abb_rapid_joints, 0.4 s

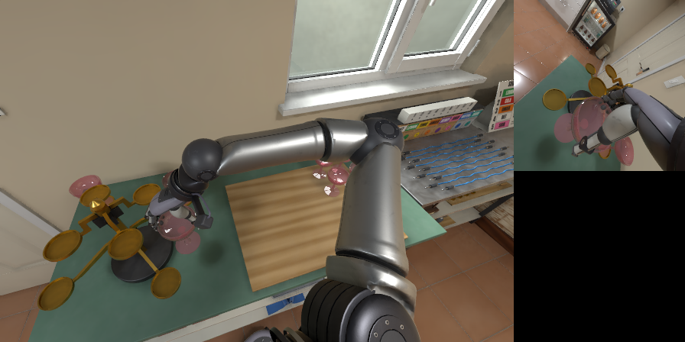R joints 119 59 74 128 -80 -53 13, 403 -42 293, 0 -2 -100, 54 84 -1, 74, tips 12 -9 104, 17 79 106, 3 76 106, -10 75 102. Torso joints 802. Base. Head -37 46. Camera 117 -50 696, 56 -41 -72, -60 -80 0
MoveAbsJ [119.2,58.8,74.4,128.2,-80.5,-53.2,12.7], vmax, fine, tool0;
g_MoveTo 74.2;
Set_thumb [12.1,-9.2,103.6];
Set_index [17.1,78.7,106.0];
Set_middle [3.2,76.4,105.6];
Set_ring [-10.5,75.4,102.0];
Set_torso [801.6];
Set_base [0.0,0.0,0.0];
Set_head [-36.7,46.0];

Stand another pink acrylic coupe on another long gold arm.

MoveAbsJ [119.2,59.0,74.4,128.3,-80.4,-53.2,12.6], vmax, fine, tool0;
g_MoveTo 59.6;
Set_thumb [10.3,5.0,106.4];
Set_index [16.6,76.1,106.4];
Set_middle [3.5,65.3,104.3];
Set_ring [-10.2,73.6,102.0];
Set_base [-11.1,4.2,11.2];
